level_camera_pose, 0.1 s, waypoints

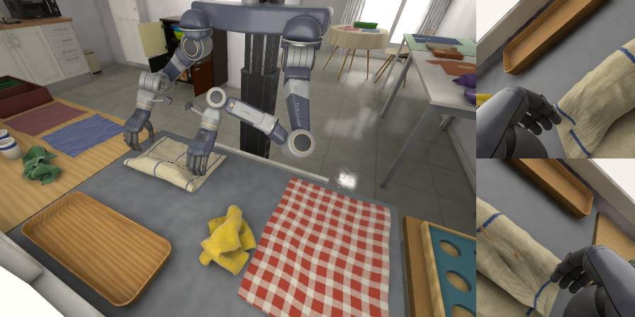R -362 507 696, 0 100 0, -47 0 -88, 48, tips 15 15 124, 21 79 125, 4 78 125, -12 79 122, -28 81 109. L -129 507 571, 0 100 0, 47 0 89, 48, tips 15 -15 124, 21 -78 125, 4 -78 125, -13 -79 121, -28 -81 109. Base. Camera 1364, 1 64 77, 100 -1 0
R409627424500600500453500412048t500500500i500500500m500500500r500500500l500500500 L468627393500600500547500589048t500500500i500500500m500500500r500500500l500500500 B500500500

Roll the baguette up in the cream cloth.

R412618428500600500453500412049t500499500l499499500 L470618397500600500547500588048i500501500
